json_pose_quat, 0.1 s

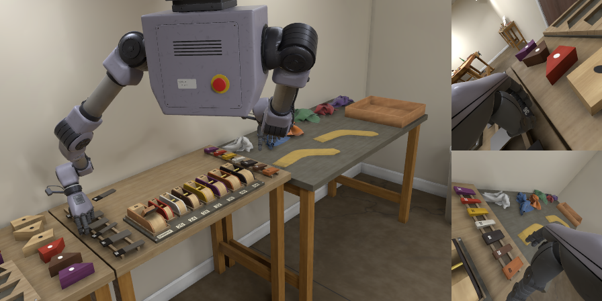R 628 -9 1017, -6 4 -100, 99 -11 -6, 96, tips 15 -12 123, 26 105 124, 5 106 125, -16 106 122, -40 102 103. L 49 581 873, 0 0 -100, 63 77 0, 23, tips 16 -29 123, 22 -61 123, 5 -73 126, -11 -40 62, -27 -38 56. Base. Camera -1018 -349 1698, 88 28 -39, 28 -96 -6
{"right": {"position": [0.628, -0.009, 1.017], "rotation": [0.035, -0.744, -0.668, 0.006], "gripper": 0.096, "thumb": [0.015, -0.012, 0.123], "index": [0.026, 0.105, 0.124], "middle": [0.005, 0.106, 0.125], "ring": [-0.016, 0.106, 0.122], "little": [-0.040, 0.102, 0.103]}, "left": {"position": [0.049, 0.581, 0.873], "rotation": [0.000, 0.337, 0.941, -0.001], "gripper": 0.023, "thumb": [0.016, -0.029, 0.123], "index": [0.022, -0.061, 0.123], "middle": [0.005, -0.073, 0.126], "ring": [-0.011, -0.040, 0.062], "little": [-0.027, -0.038, 0.056]}, "base": [0.000, 0.000, 0.000]}

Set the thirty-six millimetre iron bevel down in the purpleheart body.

{"left": {"position": [0.042, 0.585, 0.873], "gripper": 0.010, "thumb": [0.015, -0.036, 0.122], "index": [0.022, -0.066, 0.124], "middle": [0.005, -0.063, 0.123], "ring": [-0.011, -0.040, 0.059], "little": [-0.027, -0.038, 0.055]}}
